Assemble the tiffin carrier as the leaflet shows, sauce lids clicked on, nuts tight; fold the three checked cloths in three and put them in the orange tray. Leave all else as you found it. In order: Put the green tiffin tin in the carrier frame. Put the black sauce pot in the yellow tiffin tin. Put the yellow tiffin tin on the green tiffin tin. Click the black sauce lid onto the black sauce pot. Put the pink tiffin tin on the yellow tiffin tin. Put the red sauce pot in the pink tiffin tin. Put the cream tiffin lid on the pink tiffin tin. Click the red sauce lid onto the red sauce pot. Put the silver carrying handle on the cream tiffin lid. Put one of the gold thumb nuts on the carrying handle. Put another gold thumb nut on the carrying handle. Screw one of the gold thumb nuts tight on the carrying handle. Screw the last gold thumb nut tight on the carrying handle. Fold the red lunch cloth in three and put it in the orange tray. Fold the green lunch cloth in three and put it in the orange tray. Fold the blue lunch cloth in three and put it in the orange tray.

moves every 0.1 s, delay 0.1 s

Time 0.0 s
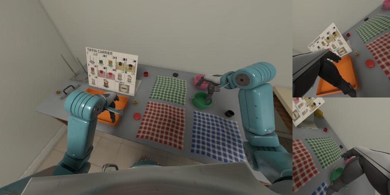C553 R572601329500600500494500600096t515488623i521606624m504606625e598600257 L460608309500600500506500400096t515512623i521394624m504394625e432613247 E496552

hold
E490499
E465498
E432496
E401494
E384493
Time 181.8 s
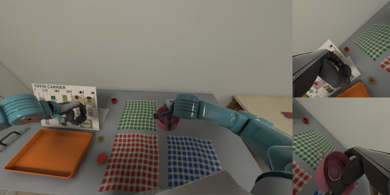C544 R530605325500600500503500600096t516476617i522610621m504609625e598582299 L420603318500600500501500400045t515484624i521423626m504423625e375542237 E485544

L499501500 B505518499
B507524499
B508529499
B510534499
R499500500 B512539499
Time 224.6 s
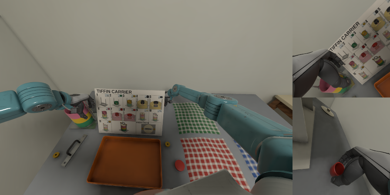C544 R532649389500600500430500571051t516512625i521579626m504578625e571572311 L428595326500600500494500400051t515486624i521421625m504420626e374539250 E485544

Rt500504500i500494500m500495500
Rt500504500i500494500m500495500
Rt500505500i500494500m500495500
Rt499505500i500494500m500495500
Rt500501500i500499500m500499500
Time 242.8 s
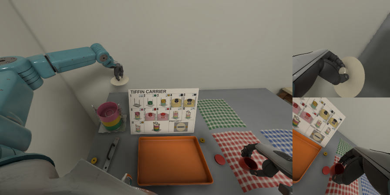C543 R597604272500600500521500598037t515517624i521569625m504569625e631542187 L453587389500600500479500402020t516472624i521437625m504437625e401537310 E522544

L510469477
L515473475500501500500
L521481473500505500500
L526489472499510500500
L529496472499512500500
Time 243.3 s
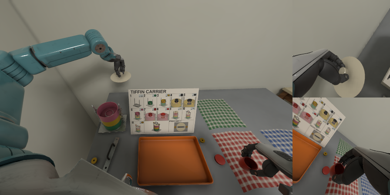C543 R597604272500600500521500598037t515517624i521569625m504569625e631542187 L461574376500600501474500403020t516472624i521437625m504437625e398533307 E522544

L530498473500511500500e503496502
L530500473500511500500e505495503
L530500473499511499500
L530501472499511499500
L530500473500510500500
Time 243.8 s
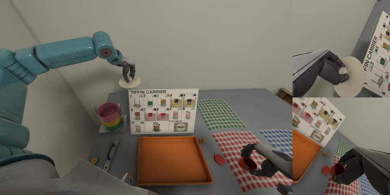C543 R597605272500600500521500598037t515517624i521569625m504569625e631542188 L477574362500600500455500411020t516472624i521437625m504437625e400532308 E522544

L527499475500509500500
L524500478499508500500
L518500484499507500500
L512500489500505500500
L506500494
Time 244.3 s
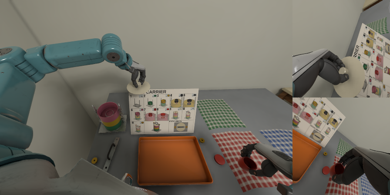C543 R597605272500600500521500598037t515517624i521569625m504569625e631542187 L490574351500600500442500419020t516472624i521437625m504437625e405532312 E522544

hold
Lt500485496m501507497
hold
hold
B500500503
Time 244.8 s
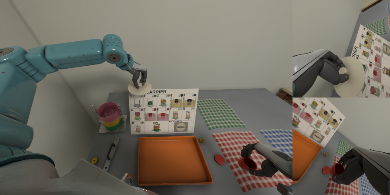C543 R597605272500600500521500598037t515517624i521569625m504569625e631542187 L491574350500600500441500419020t516472624i521437625m504437625e405532312 E522544

B499500511
Rt502515498 B499501523
B498502535
B497503545
B496503554
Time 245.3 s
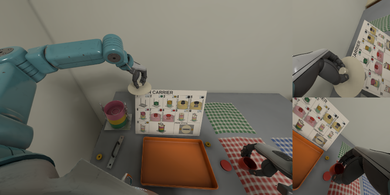C544 R593605273500600500521500598037t516517625i521569625m504569625e626542186 L488574352500600500441500420020t516472624i521437625m504437625e404531316 E522544

B496503562
B496503569
B495504573
B495504575
B495504576
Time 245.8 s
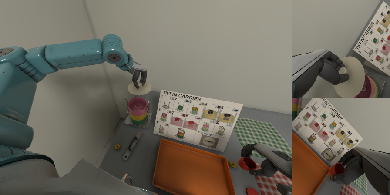C543 R593606276500600500519501598037t516517625i521569625m504569625e628542189 L485574352500600500443500418020t516472624i521437625m504437625e403532315 E522544

B495504575
B495504571
B496503565
Rt500515498 B496503558
B497503550
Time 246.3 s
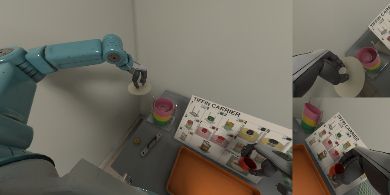C544 R594607280500600500517501599037t516517625i521569625m504569625e631544197 L485576354500600500444500417020t516472624i521437625m504437625e401534313 E522544

B498502541
B498501530
B499501518
hold
hold
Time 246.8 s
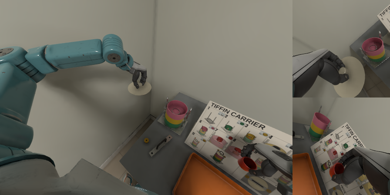C544 R596607276500600500520500598037t516517625i521569625m504569625e631544192 L489575353500600500442500419020t516472624i521437625m504437625e404533314 E522544

hold
Li500508498m500507497
hold
hold
hold
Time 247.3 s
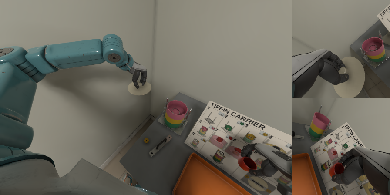C544 R596607276500600500520500598037t516517625i521569625m504569625e631544191 L489575353500600500442500419020t516472624i522437625m504437625e404533315 E522544

E497500
E479502
E452504
E427506
E421507
E437506
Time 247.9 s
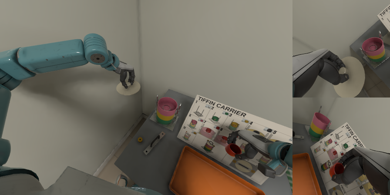C545 R592607281500600500511500599037t516517625i521569625m504569625e634544200 L479576348500600500449500414020t516472624i522437625m504437625e398533302 E513545

hold
hold
hold
hold
hold
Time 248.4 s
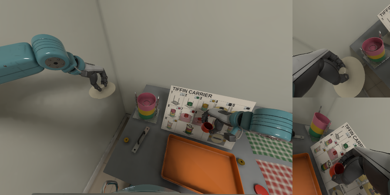C546 R575607308500600500484500599037t516517625i521569625m504569625e637544241 L447576342500600500474500403020t516472624i522437625m504437625e382534276 E500546

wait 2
R495499502
R488498505500501500500
R481497510500502500500
R475496513500503500500t499515497
R469494515500503500500
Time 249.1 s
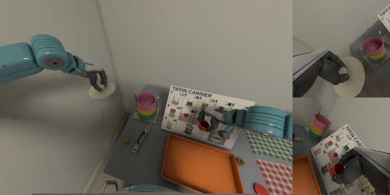C546 R570606310500600500485500599037t516517625i521569625m504569625e636546247 L447576342500600500475500403020t516472624i522437625m504437625e381534275 E500546

R465493517500503500500
R463493518501503500500
R463494518501503500500
R463494518500504500500e468508545
R463493518500504500500
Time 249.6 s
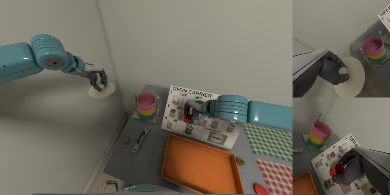C546 R552603319500600500490500600037t514517624i521569625m504569625e625555271 L447576342500600500475500403020t516472624i522437625m504437625e381534275 E500546

R463493517501503500500t502515498
R464494517501503500500
R464495517500503500500
R463496517500503500500
R462498516e461500524
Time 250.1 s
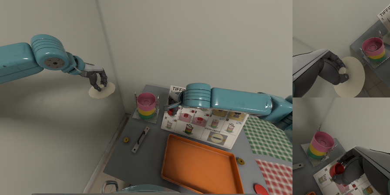C546 R532600328500600500497500600037t515517625i521569625m504569625e606558290 L447576342500600500475500403020t516472624i522437625m504437625e381534275 E500546

R461500515501501500500e461499521
R462500514501501500500
R462500514500501500500
R462500515500501500500
R464500517
